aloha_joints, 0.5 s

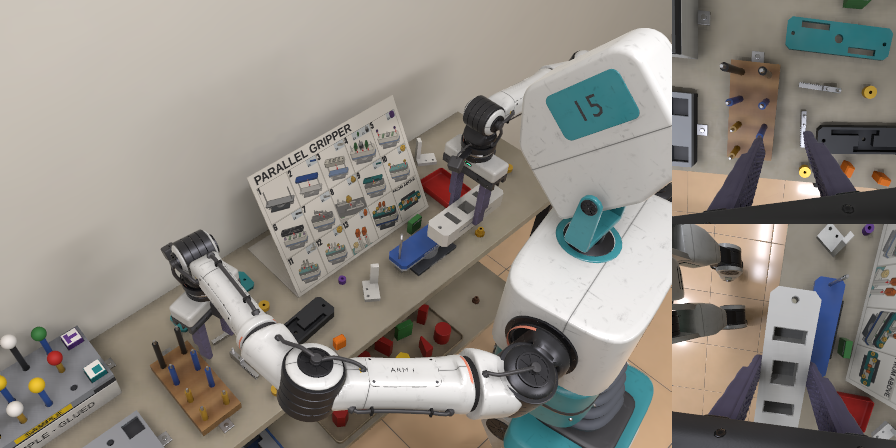R joints 103 47 -86 123 -75 96 -2, 350 -167 1012, -1 0 -100, 98 -18 -1, 55. L joints 107 47 -110 66 104 -89 20, 561 389 983, 0 0 -100, 7 -100 0, 52. Torso joints 358. Base. Camera -45 795 2070, 42 -53 -74, -79 -62 0
[1.874, 0.823, -1.913, 1.145, 1.807, -1.547, 0.351, 0.40, 1.800, 0.813, -1.509, 2.154, -1.303, 1.680, -0.035, 0.43, 0.358, 0.000, 0.000, 0.000]

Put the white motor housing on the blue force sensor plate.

[1.872, 0.824, -1.913, 1.146, 1.808, -1.544, 0.351, 0.40, 1.832, 0.669, -1.515, 2.066, -1.276, 1.660, 0.031, 0.36, 0.359, 0.000, 0.000, 0.000]
